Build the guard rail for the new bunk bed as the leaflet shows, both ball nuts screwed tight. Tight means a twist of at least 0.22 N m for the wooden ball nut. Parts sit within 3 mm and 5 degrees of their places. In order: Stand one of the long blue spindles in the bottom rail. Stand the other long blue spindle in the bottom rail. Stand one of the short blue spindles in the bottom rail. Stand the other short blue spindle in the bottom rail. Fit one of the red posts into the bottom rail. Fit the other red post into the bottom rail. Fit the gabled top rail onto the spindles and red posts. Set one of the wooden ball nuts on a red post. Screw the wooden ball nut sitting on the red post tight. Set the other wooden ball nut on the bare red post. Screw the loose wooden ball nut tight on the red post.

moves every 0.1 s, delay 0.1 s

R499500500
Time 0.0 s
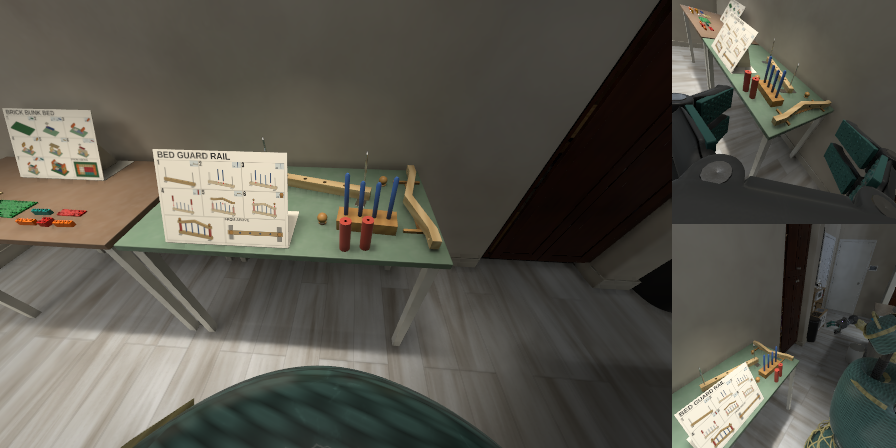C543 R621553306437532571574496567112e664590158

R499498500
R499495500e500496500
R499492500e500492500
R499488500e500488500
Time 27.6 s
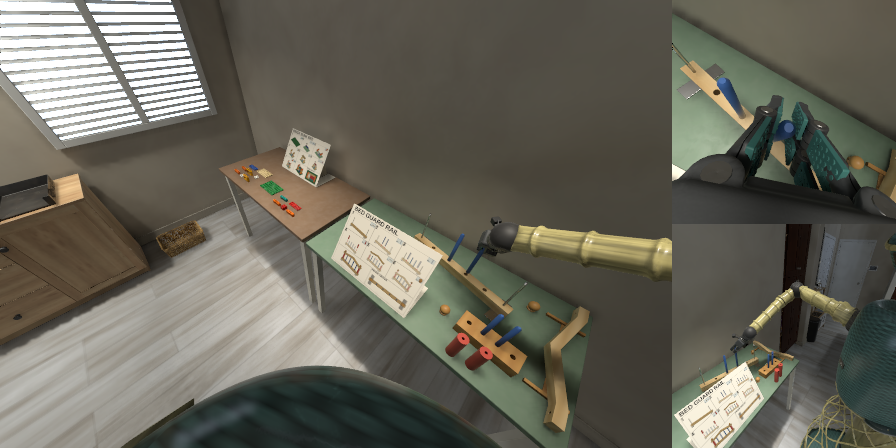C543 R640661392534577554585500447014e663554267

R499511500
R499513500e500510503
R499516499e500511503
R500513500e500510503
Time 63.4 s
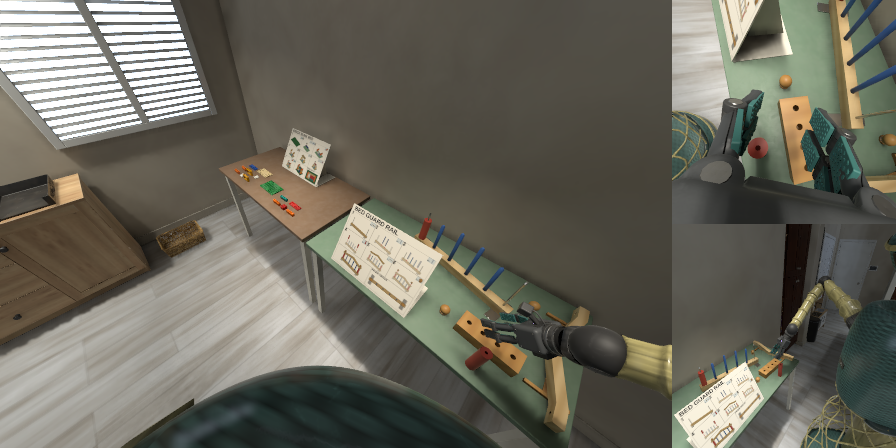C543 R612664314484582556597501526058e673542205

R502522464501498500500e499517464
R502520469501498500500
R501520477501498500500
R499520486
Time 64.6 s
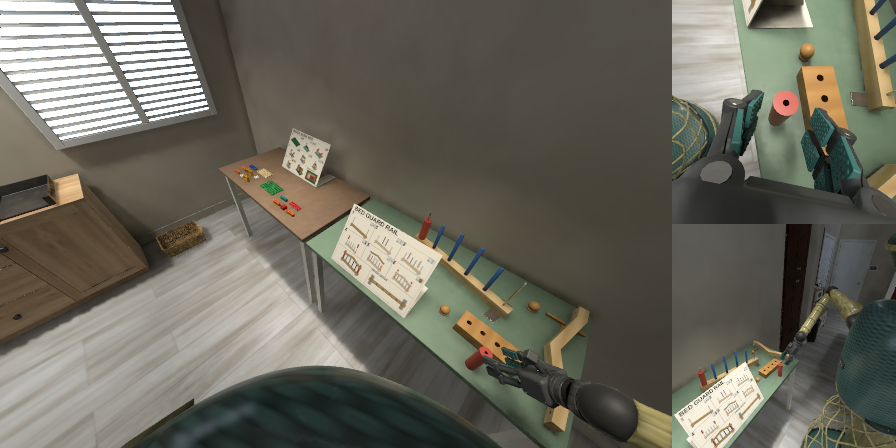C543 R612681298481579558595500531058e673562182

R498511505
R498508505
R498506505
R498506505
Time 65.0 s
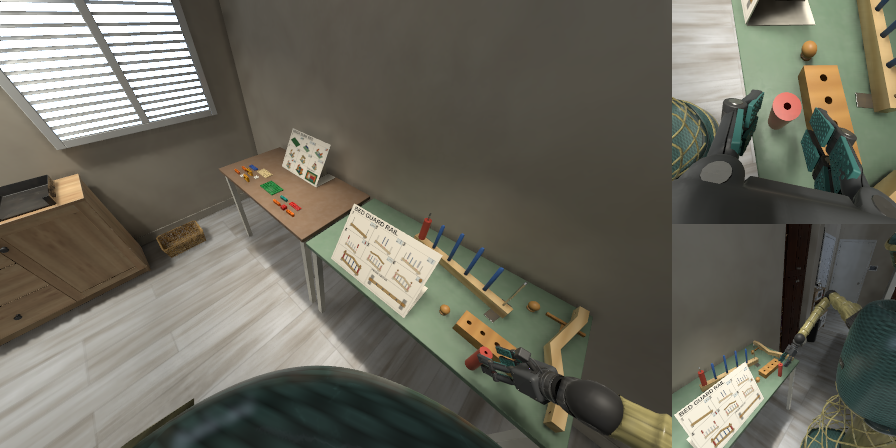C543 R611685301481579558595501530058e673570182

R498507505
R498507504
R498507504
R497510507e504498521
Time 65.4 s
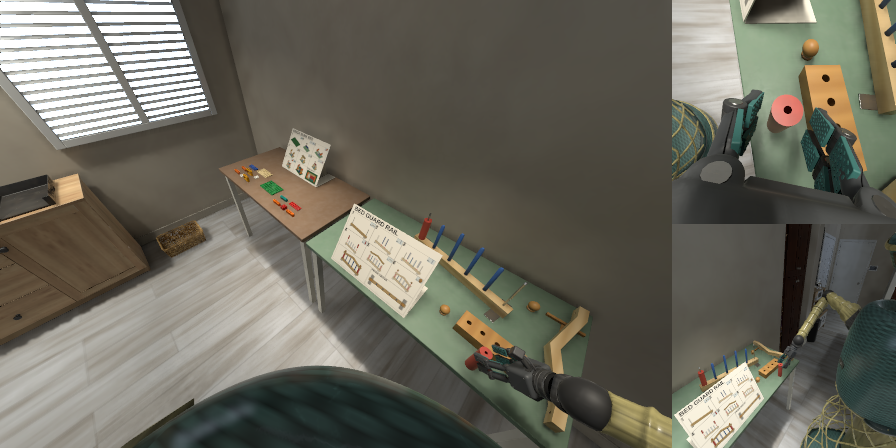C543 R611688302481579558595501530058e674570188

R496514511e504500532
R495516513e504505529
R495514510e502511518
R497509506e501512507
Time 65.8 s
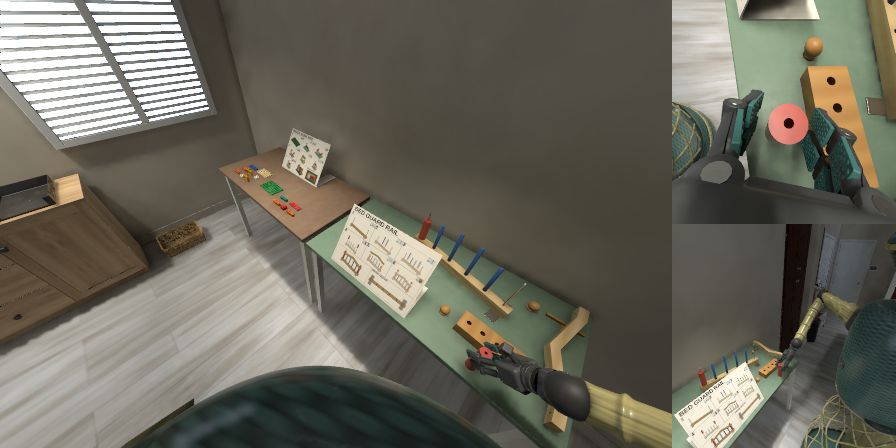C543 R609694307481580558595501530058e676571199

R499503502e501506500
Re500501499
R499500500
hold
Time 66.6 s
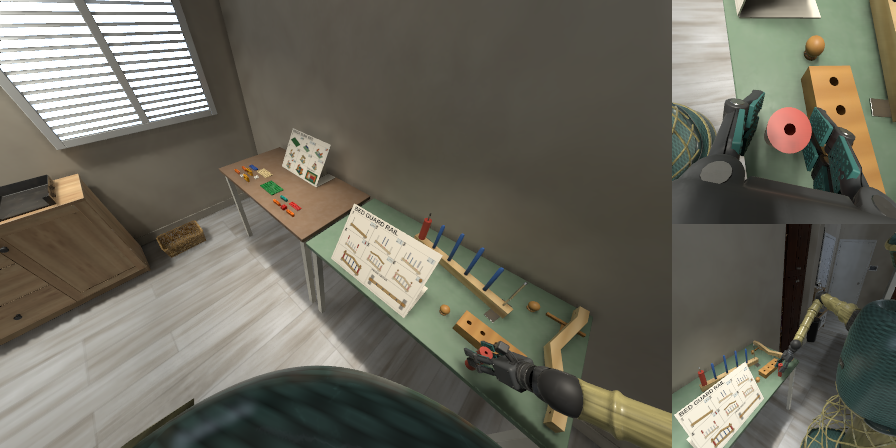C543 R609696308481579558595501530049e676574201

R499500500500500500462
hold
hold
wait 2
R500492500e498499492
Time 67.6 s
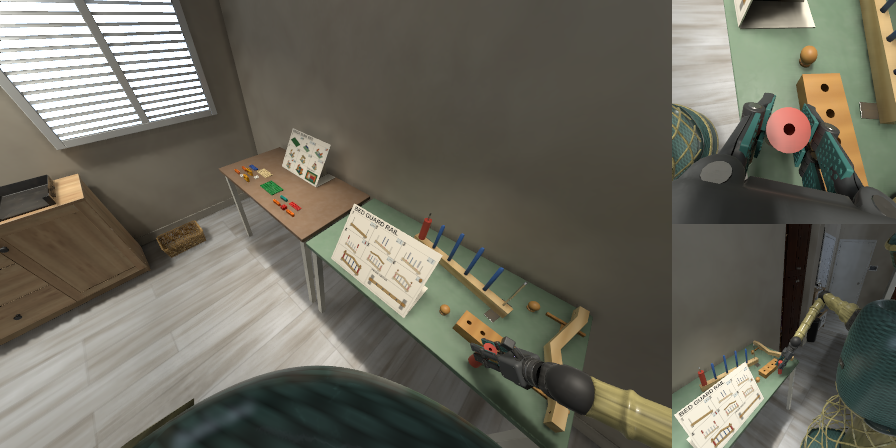C543 R610687309481579558595501530032e676572196

R520461520500511500500
R525460524500513500500
R525459525500514500500
R525458525500514499500e499496498
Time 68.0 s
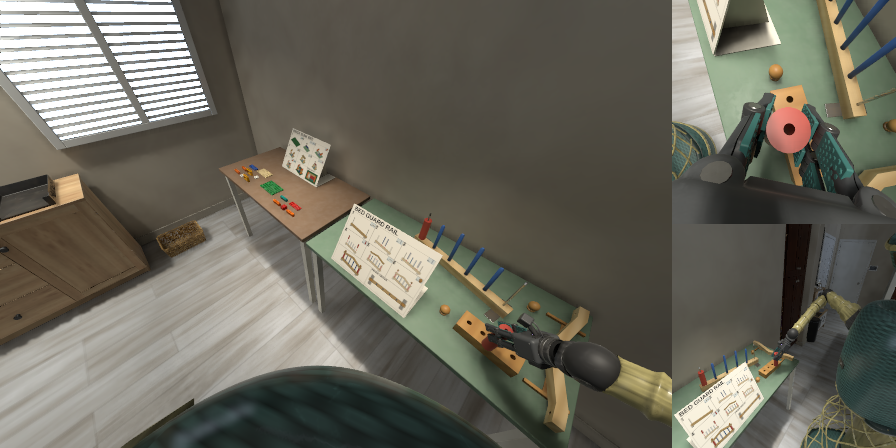C543 R619671317490579560599501514032e675568190

R526457526500515499500e500494501
R526458525501515500500e500487506
R526458526501514500500e500483511
R526458526500514499500e501481513
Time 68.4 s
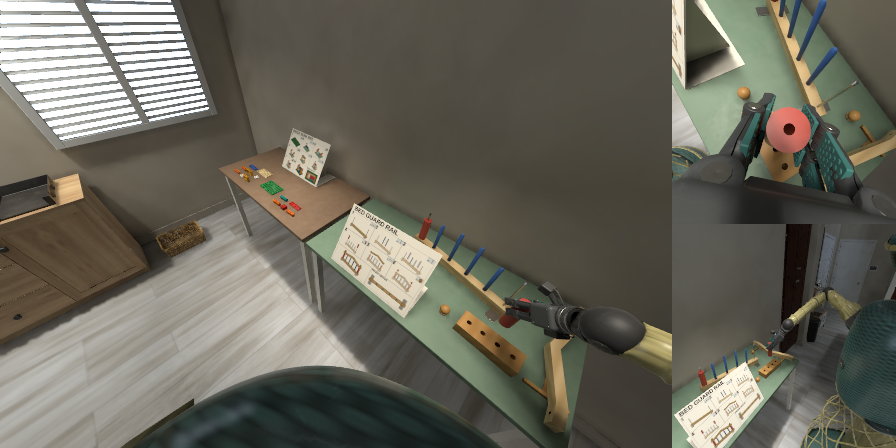C543 R630653328503579561600502492032e674564190

R526458526500514499500
R525458526500514499500
R526460526500515500500e498471522
R530472530500516500500e497469531
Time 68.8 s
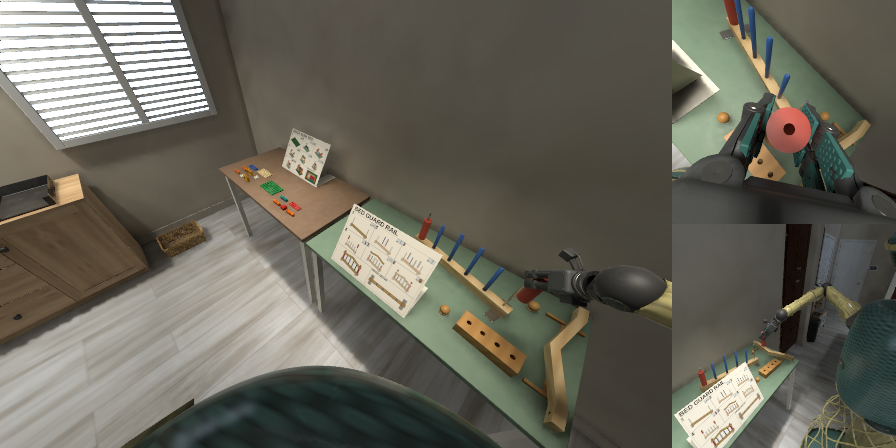C543 R642635339516580558596501472032e675556197

R533486533500515499500
R531502531500514499500
R525514525500512499500
R518519517501508499500
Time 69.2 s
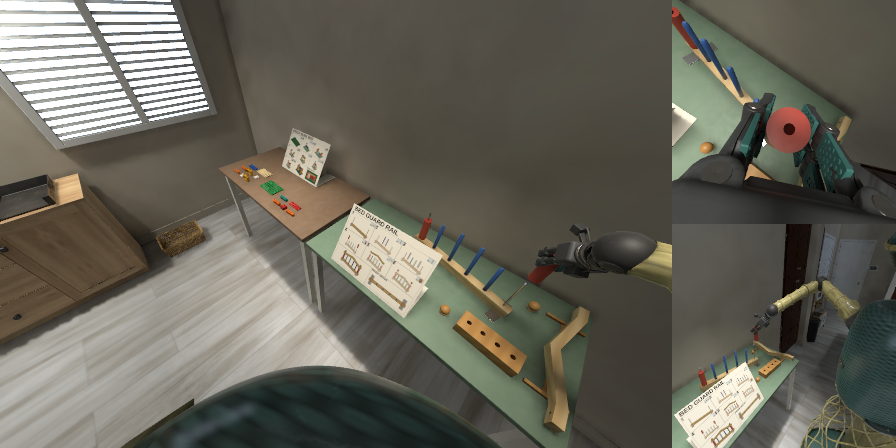C543 R656632351528580553588501452032e673544211

R510519509
R504519503
R501518501500500500500e501508508
R500511501
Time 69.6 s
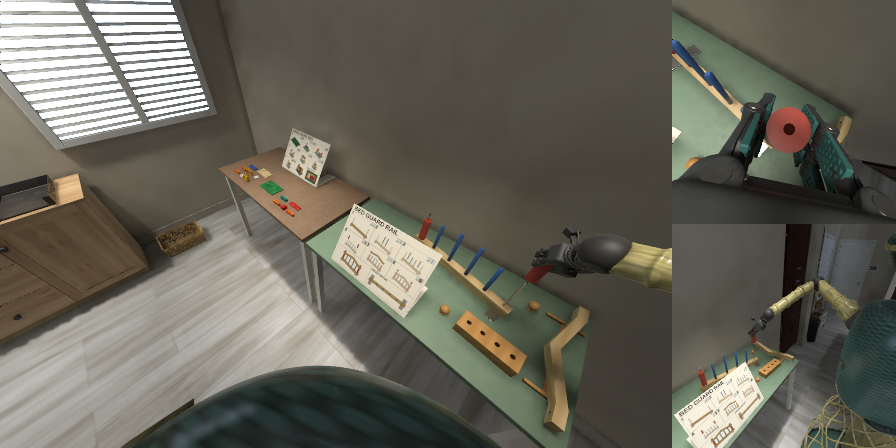C543 R660640355532580552585501447032e673543221

hold
hold
hold
hold
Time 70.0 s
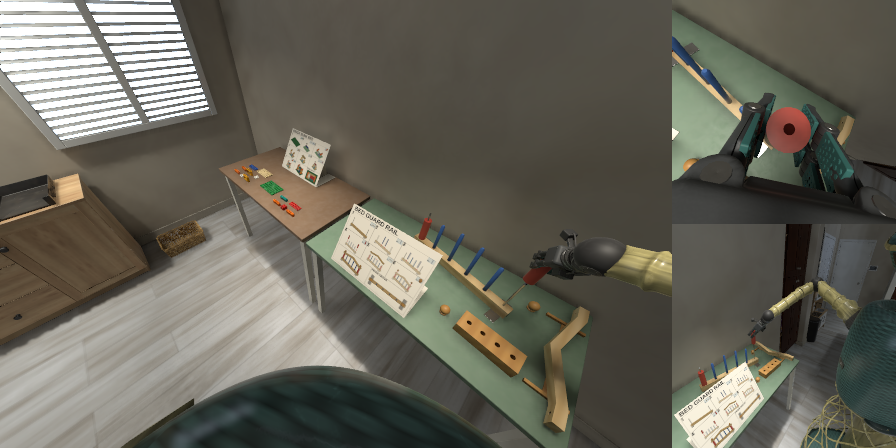C543 R660642356531580552585501447032e673545221

R499500500
R499502499
R499504499
R499504500
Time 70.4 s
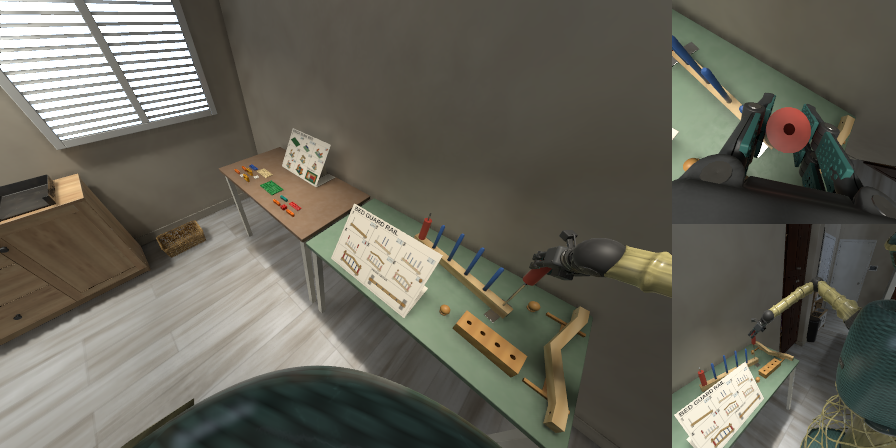C543 R660643355531580552585501447032e673545221

R499504500500500499500
R499505500
R499505500
R499505500
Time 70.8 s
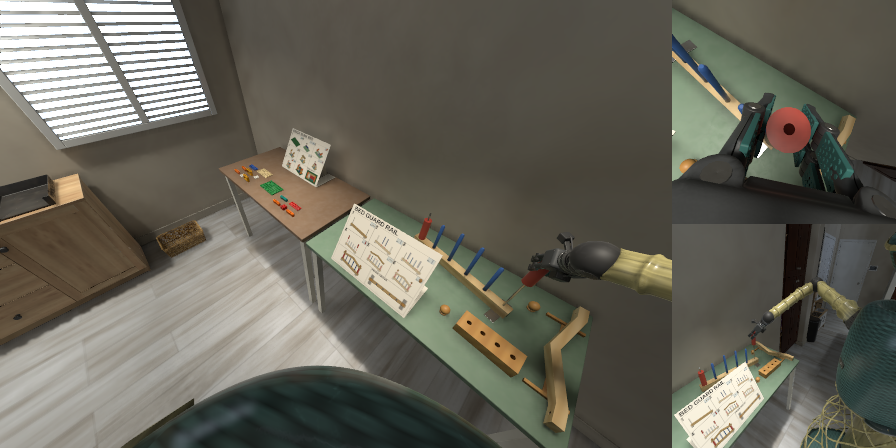C543 R660645355532579552585500447032e673545222

R499504500
hold
hold
hold
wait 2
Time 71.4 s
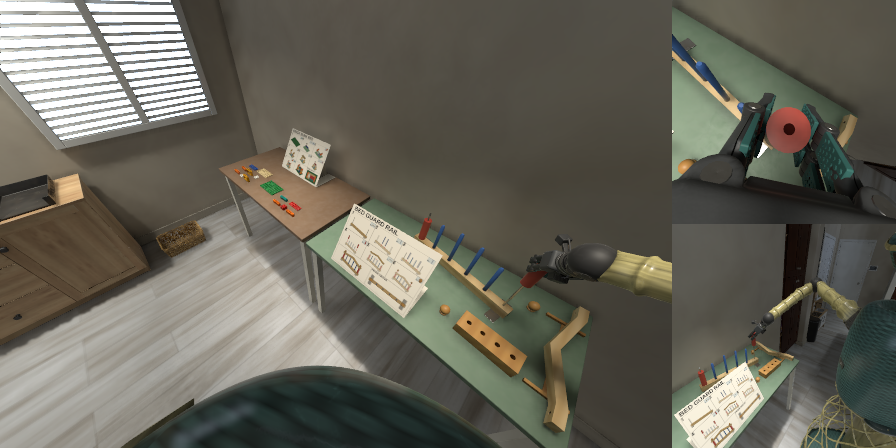C543 R660646355532579552585500447032e673546223

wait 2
R499507500
R499516500
R499529500e502514509
R499539500
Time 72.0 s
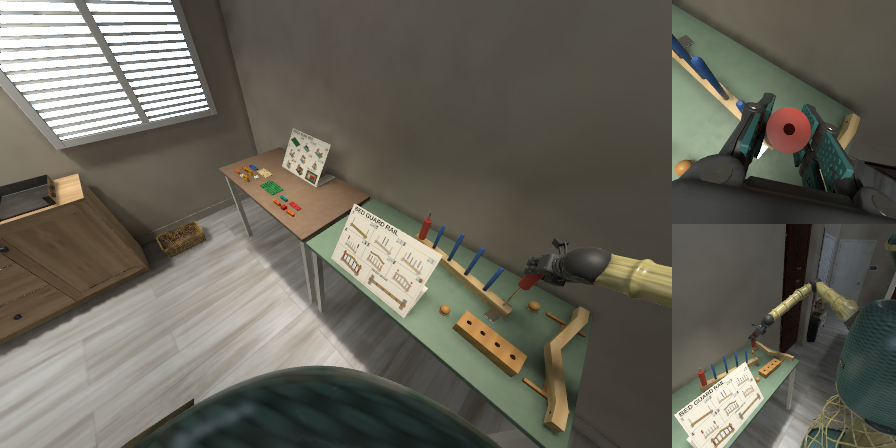C543 R660651355532579552585500447032e674547225

R499545500
R499545500
R499545499e501522515
R499542499e500523515
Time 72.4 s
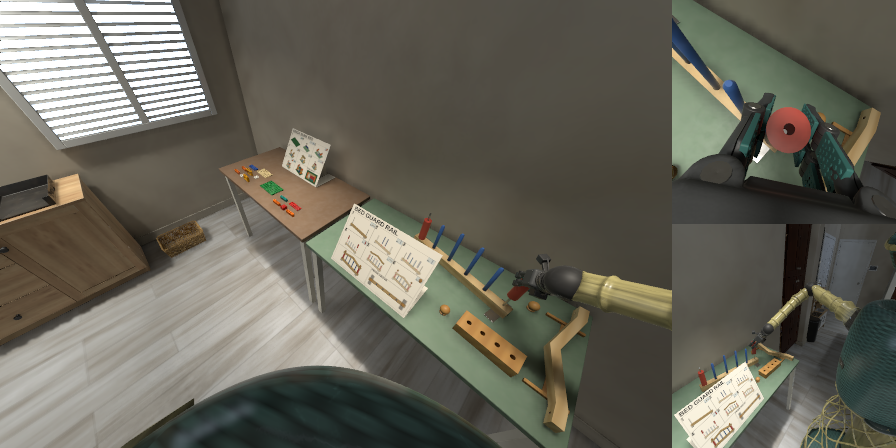C543 R660671355532580551585500447032e674554232

R499534500e500518512
R499522500
R499513499
R499507499
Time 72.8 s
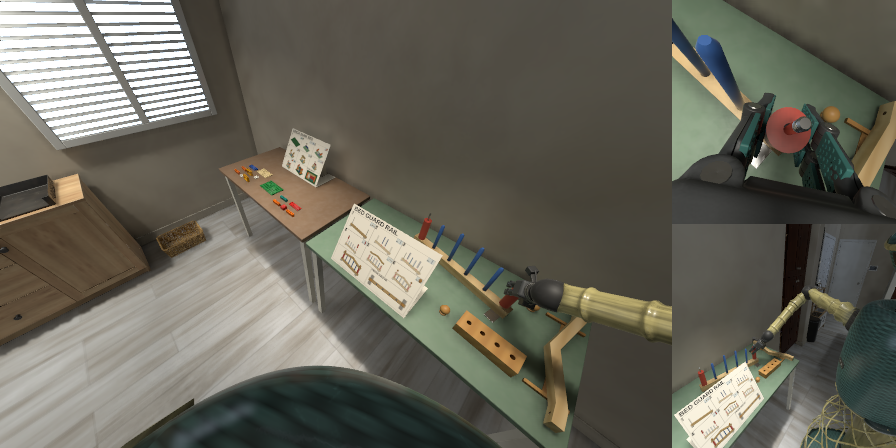C543 R660684355532580551585500447032e674562238

R499502500
hold
hold
R499500500500500500526
hold
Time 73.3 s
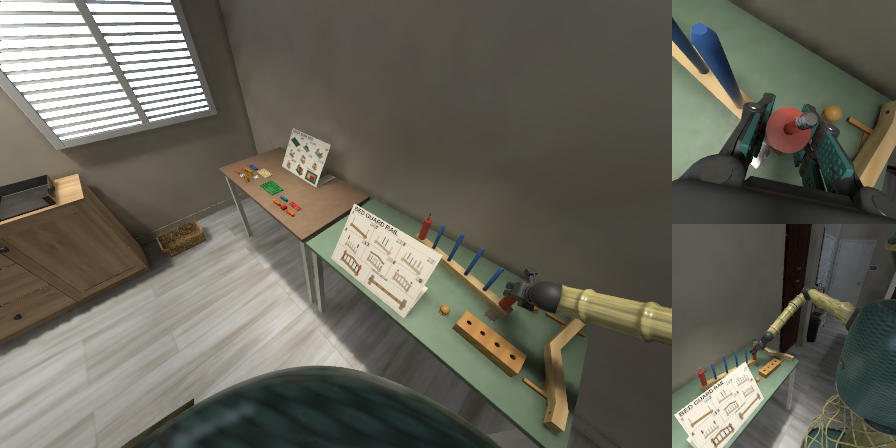C543 R660685355532580551585500447032e674563238

hold
hold
hold
hold
R497493496
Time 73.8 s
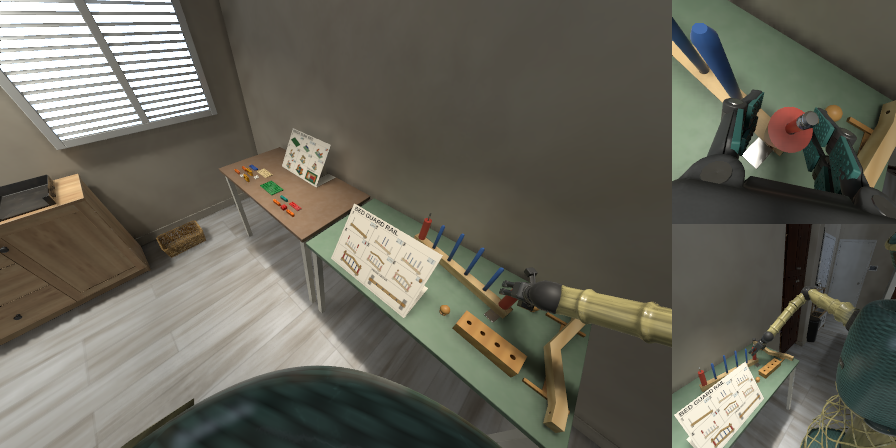C543 R660685355532580551585500447058e674563238

R493485491500500500507
R489474483
R486466477501500503500
R486467477505502514500e506499446
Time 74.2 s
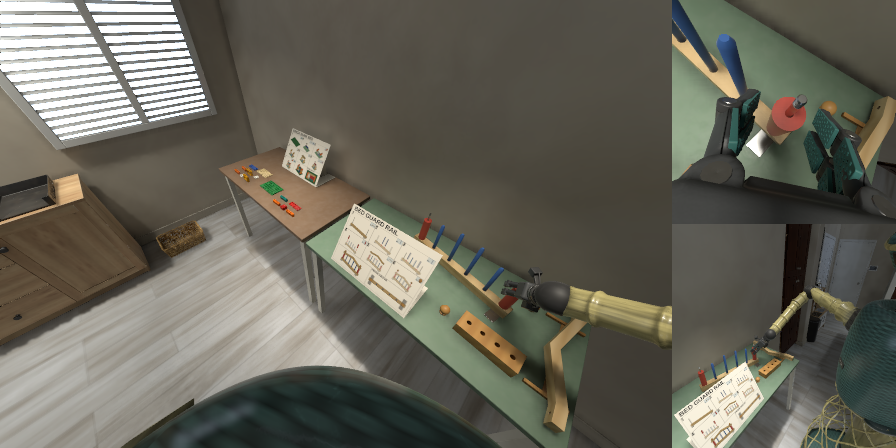C543 R657677350531580552585501447066e675560233

R490472481508503525500e505509437
R498481484507504527500e503507443
R504487487504504525500
R506491489502504523500
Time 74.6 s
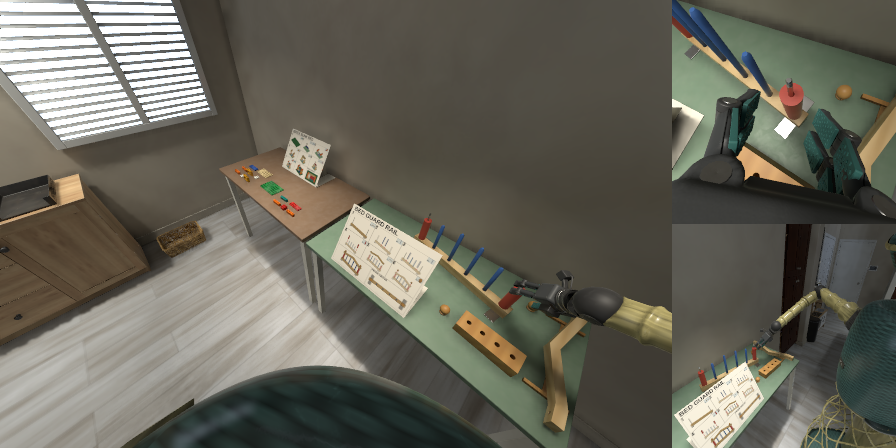C543 R653667342508581559577532445065e676561210

R508494491500505521500
R511497491497506520500e499506484
R513500493496506520500e500510488
R517503493493509521500e500507496
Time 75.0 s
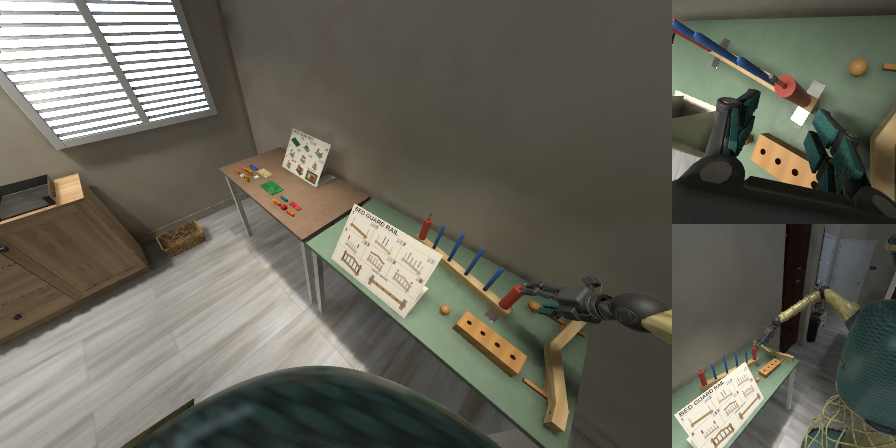C543 R658664338488581558558553439065e676562199

R520505493488513523500e501504505
R518505495484517523500e501500513
R516505494481520520500e501494520
R514506495480522516500e500489520
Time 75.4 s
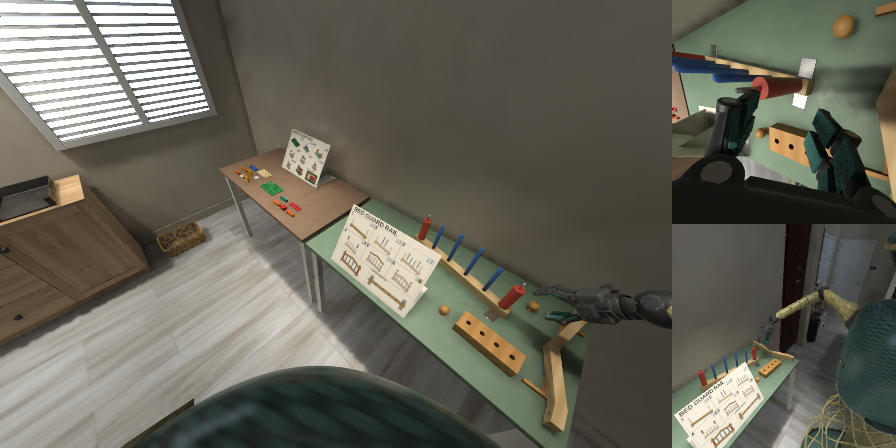C543 R665667335471583547524554419065e675564200

R513506495480524513500e500488523
R513507495479525510500
R512507495479526508500
R511507495480527506500
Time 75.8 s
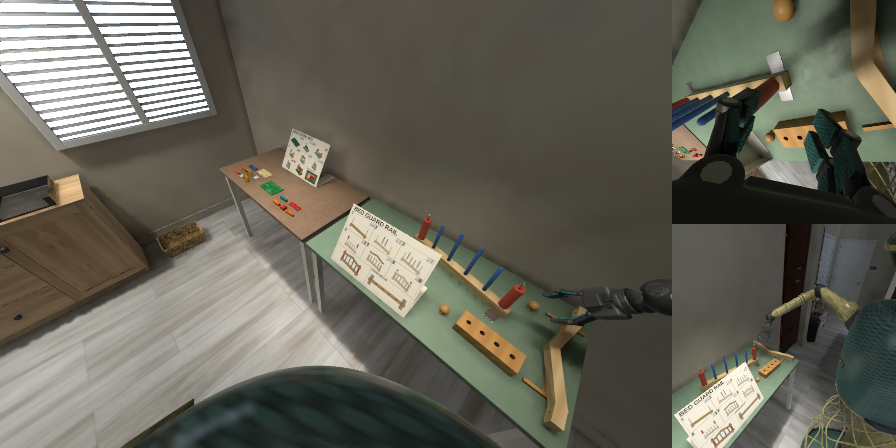C543 R672670332468589532483528405065e675559209

R510508495481527505500
R511508495481528504500
R511508495481529502500
R509507496481529501500
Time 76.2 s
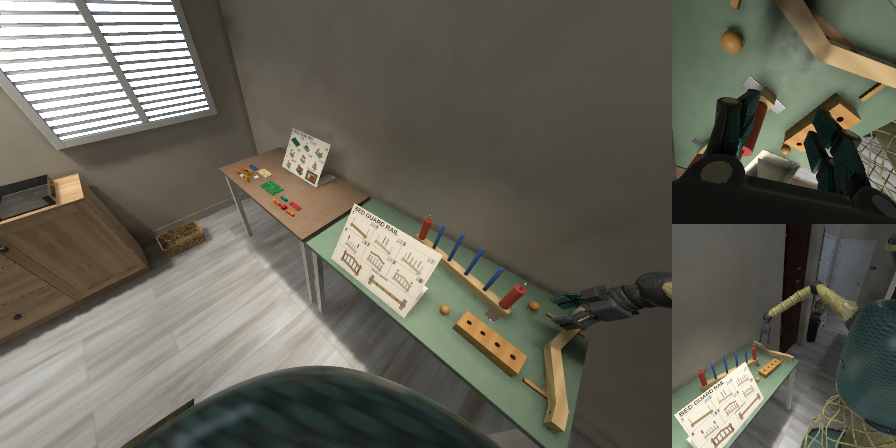C543 R677674330471594518443499418065e675552221

R508507496481528501500e493487533
R507507496481529501500
R507508496482529500500
R508508497482529498500
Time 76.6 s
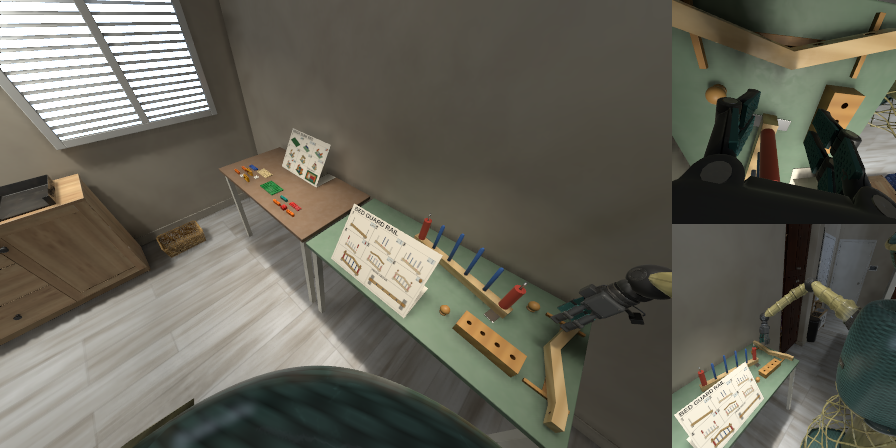C543 R681678328473596503415478453065e672546235

R508508496482529498500
R507508496482529498500
R507509496483529497500e490502532
R508509496483529497500
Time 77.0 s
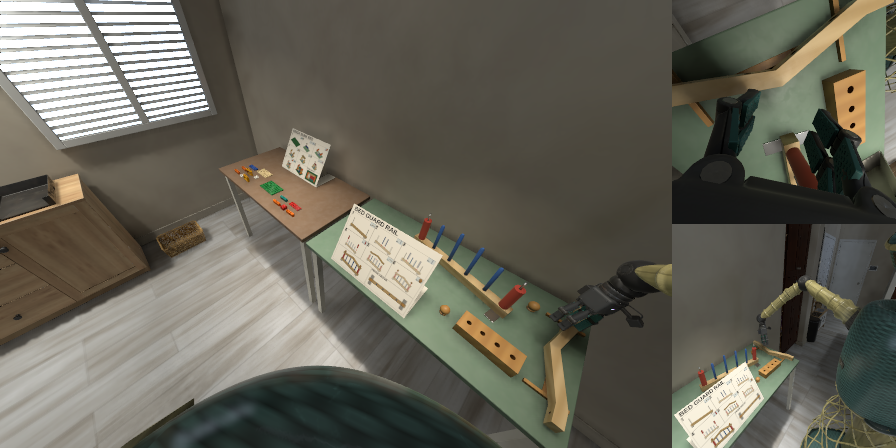C543 R685682326473596488404473501066e667543250

R508510495482529497500
R507511495482528496500
R505512495482528495500
R503514494483527495500
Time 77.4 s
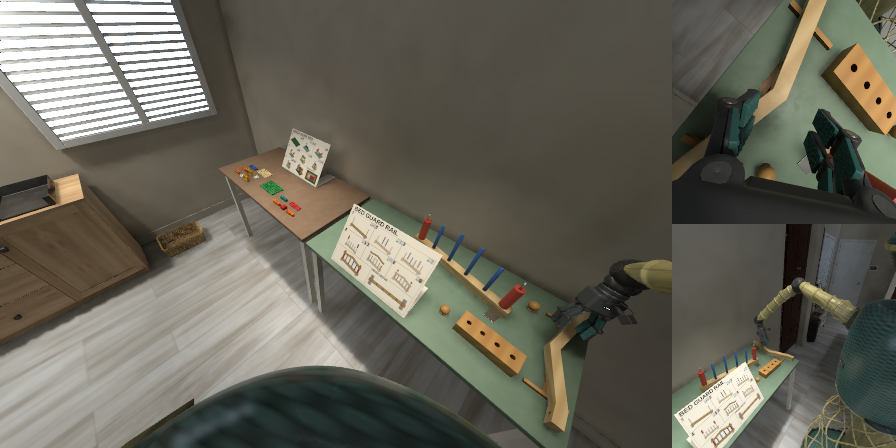C543 R688686323470592475413484547065e663546264

R502516493485524496500
R500518493490516497500
R497518493
R496512494
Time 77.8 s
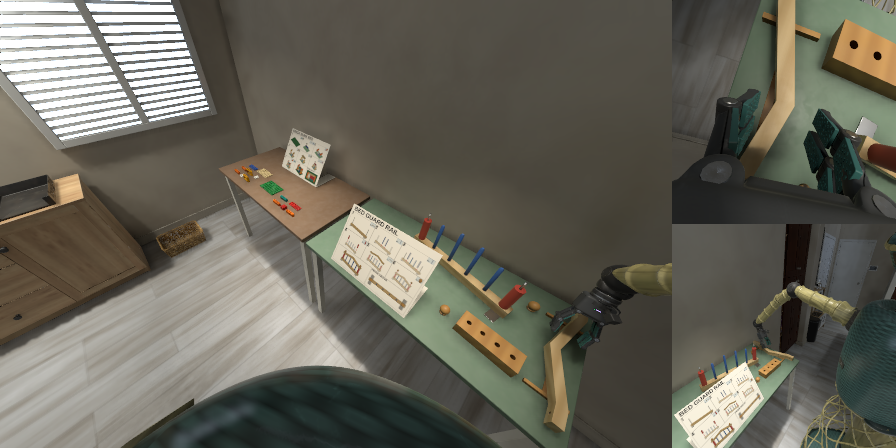C543 R689694321465588467431500573065e659553274

R497504497500500500500
hold
hold
R499500500
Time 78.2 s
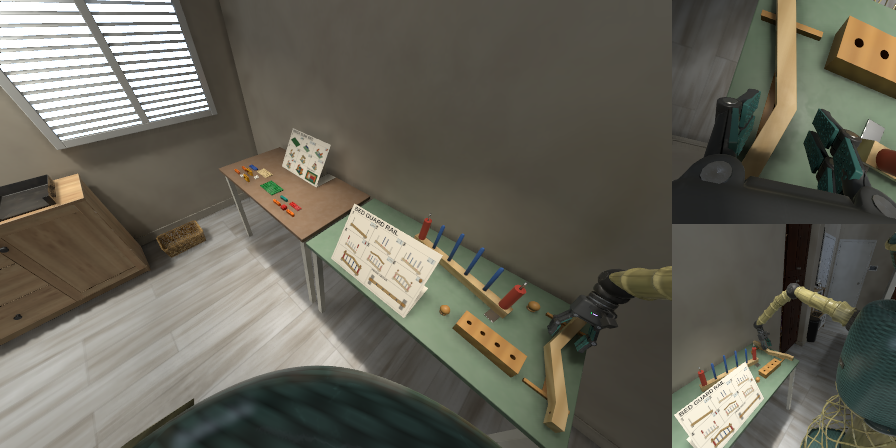C543 R688696320465588467431500573066e660555275

R497507497e503506497
R494514494
R492522491
R490526491
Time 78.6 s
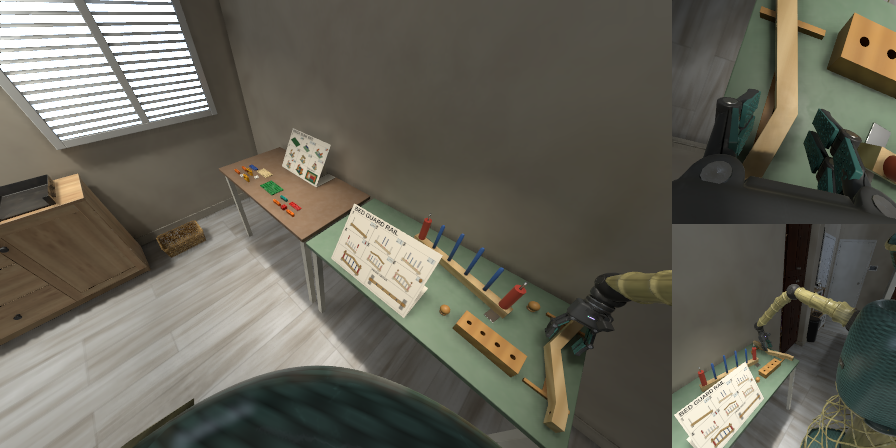C543 R687700318465588467431500573066e660557274

R490525491
R493518493
R496509496
hold
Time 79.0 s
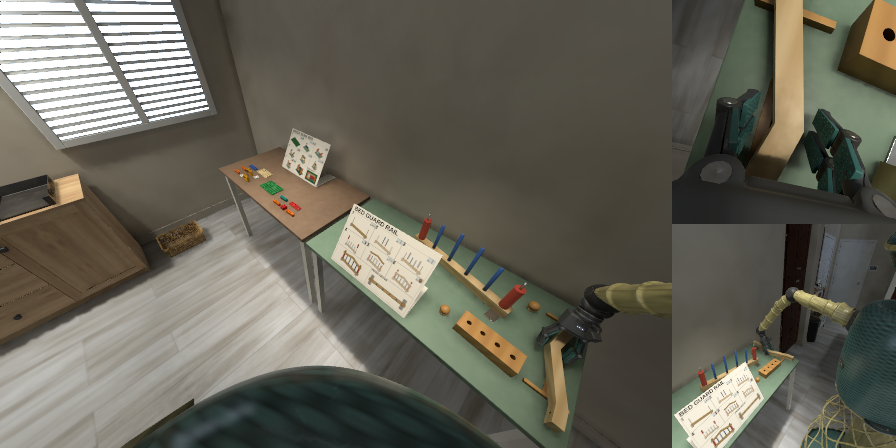C543 R683710314465588467431500573066e660562275

R499499500
R499499500500500500460
R500499500500500500460
R500499500500500500460
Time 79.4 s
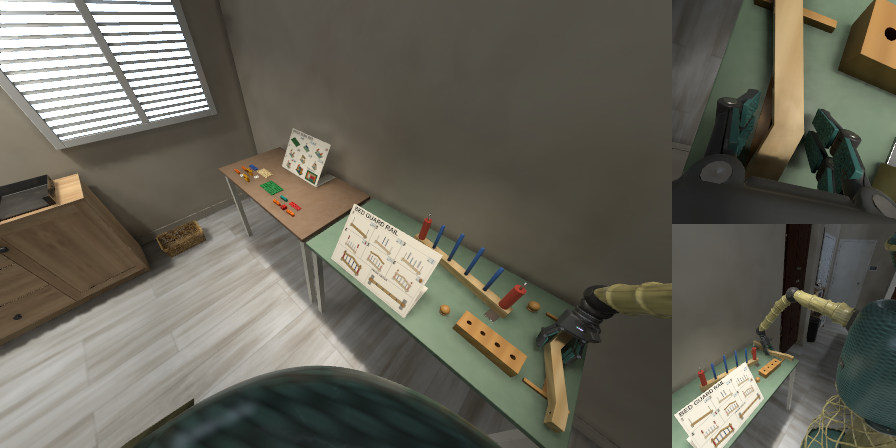C543 R683710315465588467431500573059e660563275

R499499500500500500460
R499499500500500500490
R499499500500500500490
R499499500500500500490
hold
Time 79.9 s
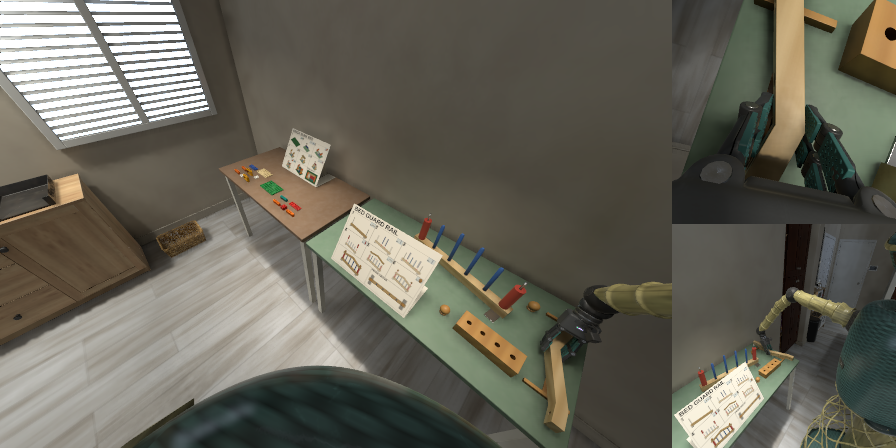C543 R683710315465588467431500573037e660563275

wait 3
R499491500
R499481500
R499465501
R498453502500501500500
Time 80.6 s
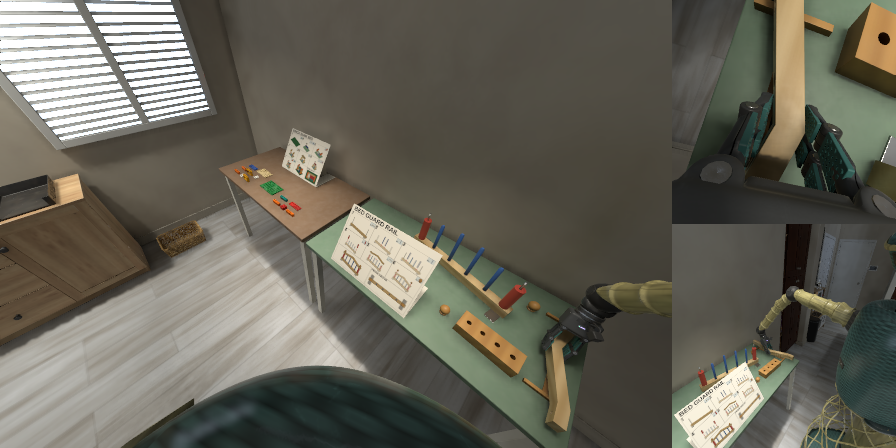C543 R683707315465588468431499573037e660559274

R496446505500507500500e501461484
R494445507499513500500e501462481
R493444509499518500500e500462479
R493445510499521500500
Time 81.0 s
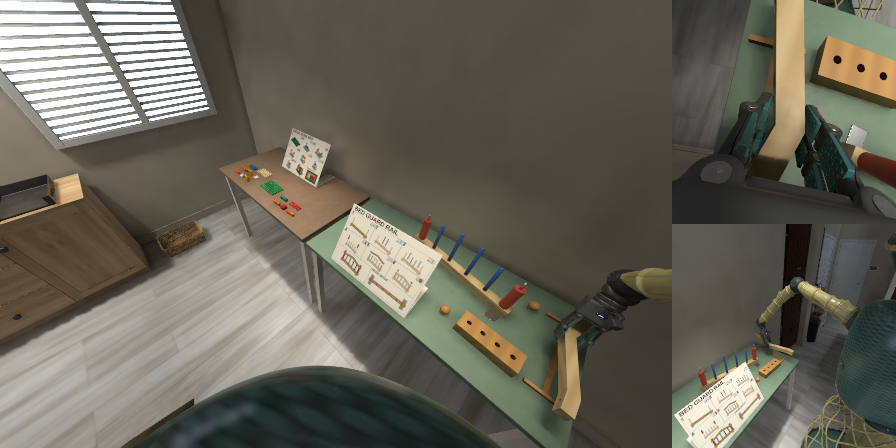C543 R682686317462588472439499579037e661543267

R492445510500524501500
R491444512500526501500
R489446516499528500500
R485449522499529500500e490464482
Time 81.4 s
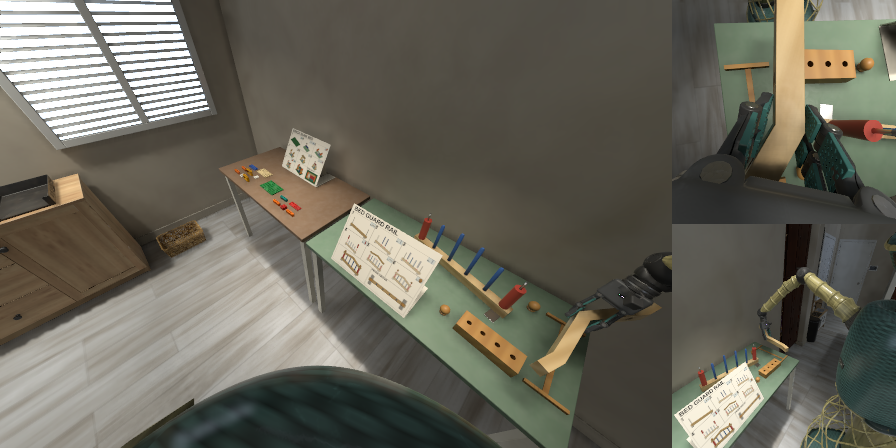C543 R679662321455588487471499596037e659526257

R481455529500529501500
R478461533501530500500
R475470538504529495500
R474479541509527488500
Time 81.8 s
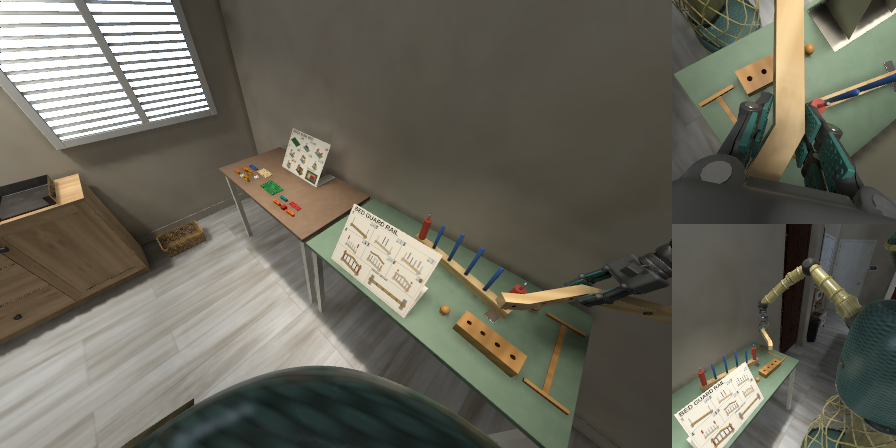C543 R672644333454588508517500599037e654511251

R474486541513526484500
R475491539516523483500
R477495536518520483500
R479497535519518484500
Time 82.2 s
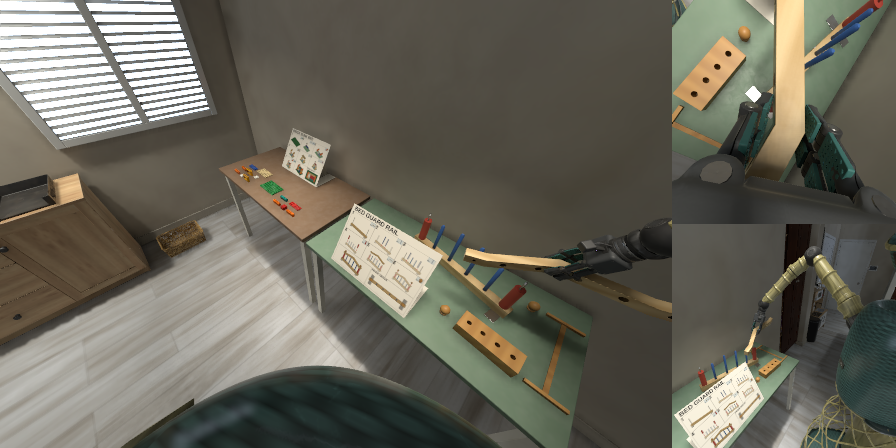C543 R662638351482591537551476582037e643496254

R480498533520515484500
R479499533521513483500
R478498533522511482500e499515526
R478498533522509482500e499522533
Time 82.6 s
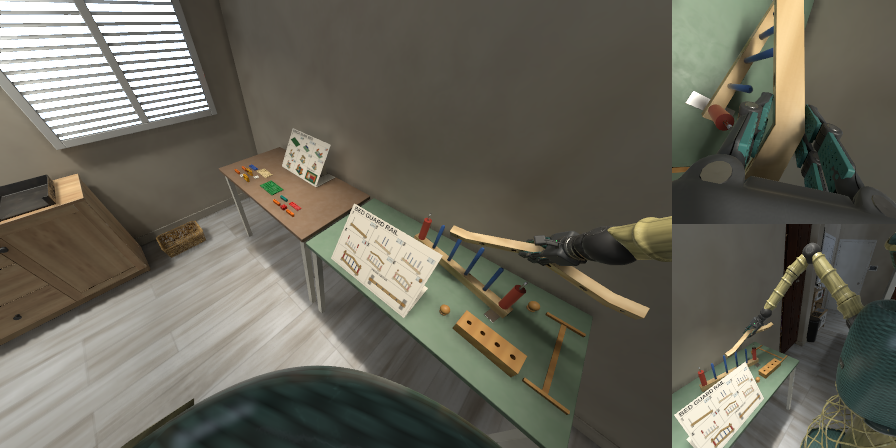C543 R653637365517577562559442556037e638494261

R476498535522507481500e498529541
R474498539522505478500e489534554
R471498543521502475500e476538566
R468502545518500474500
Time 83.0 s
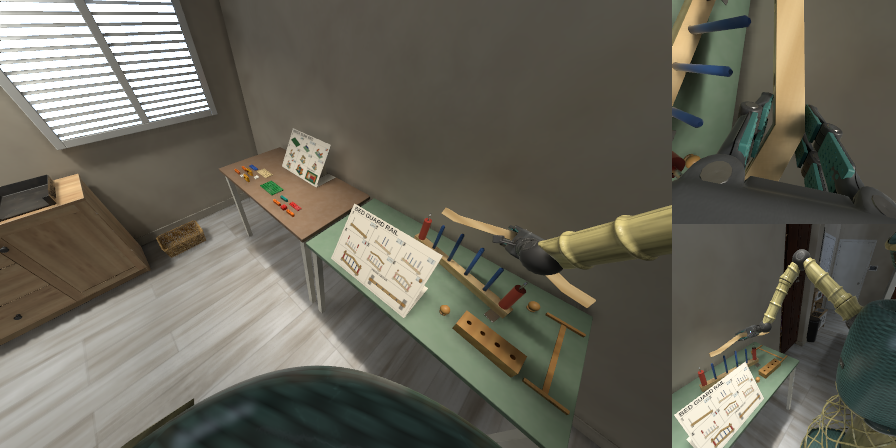C543 R644636381543545578542413526037e634505280

R469509542515500475500
R476521532513500478500
R484530519510499484500
R492529508505499491500
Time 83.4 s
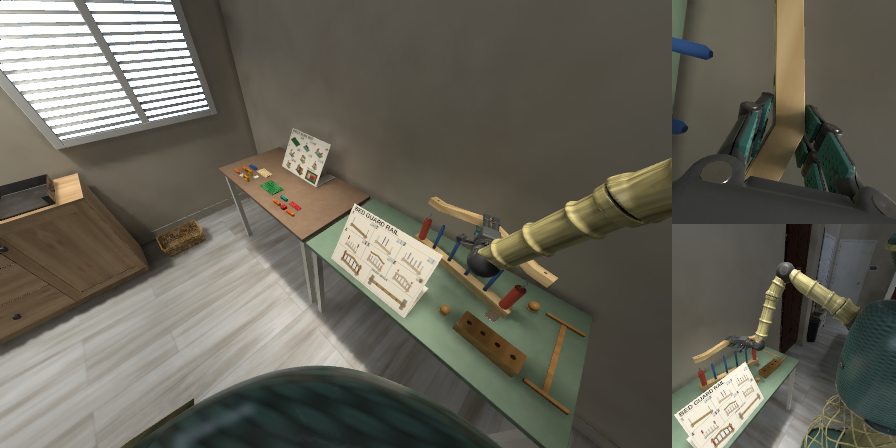C543 R634640398554509584509401505037e622523307

R497520502
R498508499
hold
hold
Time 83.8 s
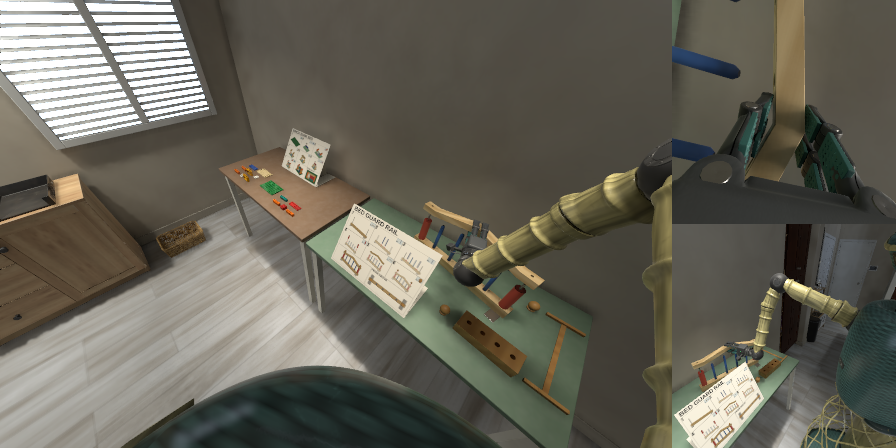C543 R632649400554501584501400501037e619535314

hold
R500500500
hold
R500500499
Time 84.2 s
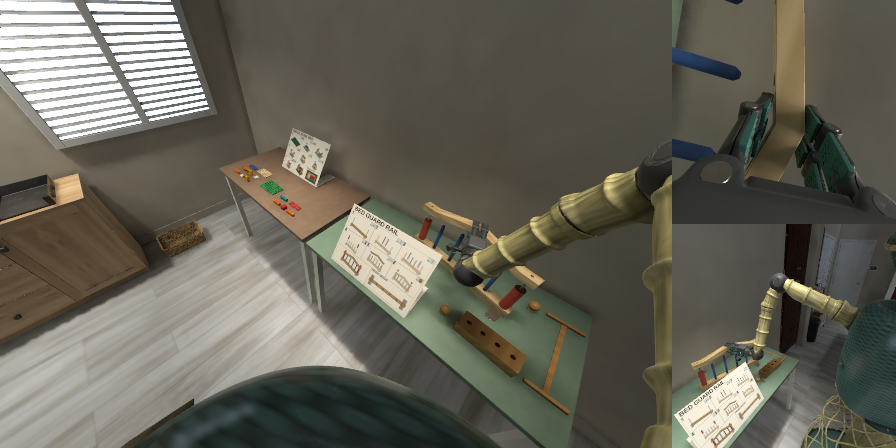C543 R632649400554502584501400501037e619535314

hold
hold
hold
R500499500501500499500
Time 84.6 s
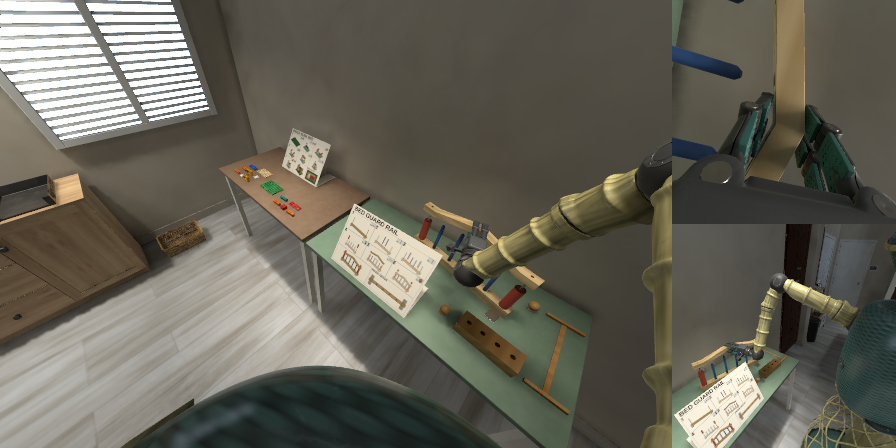C543 R632649400554502584501400501037e619535314

R501500500
R502502500501499498500
R502502500
R501503500
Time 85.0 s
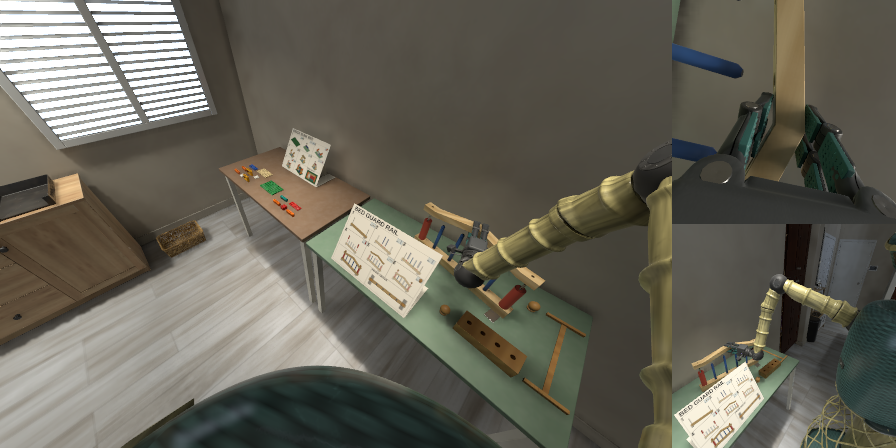C543 R633650400553500585499400500037e619536314

R500503500
R500503500
R500503500
R499503500
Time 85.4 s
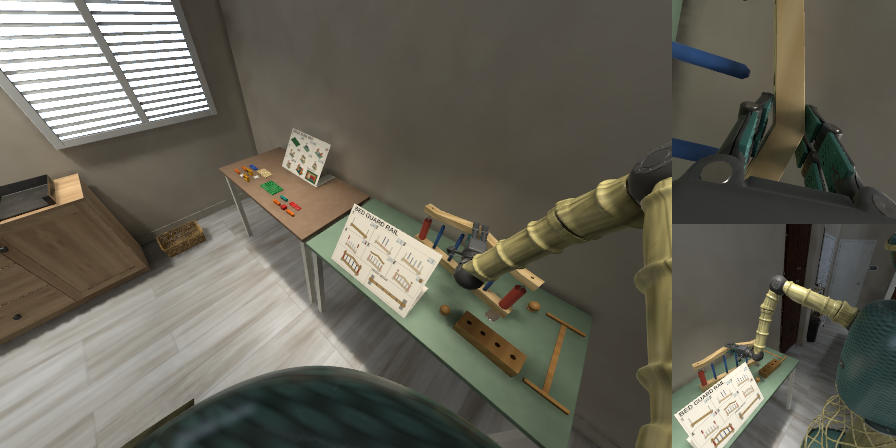C543 R633652400553499585499400500037e620538315

R499504500
R499503499
R500501499
hold
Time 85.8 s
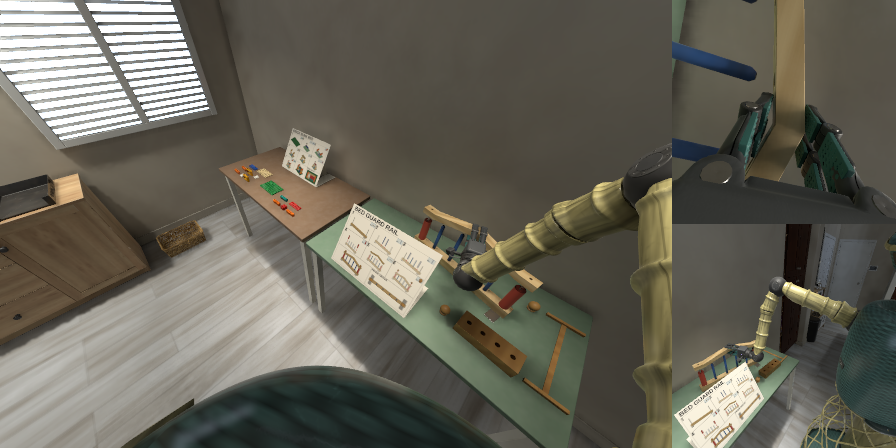C543 R633653400553499585499400500037e620540315

hold
R499499500
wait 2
R499501500
R499503500
R500504500500500499500
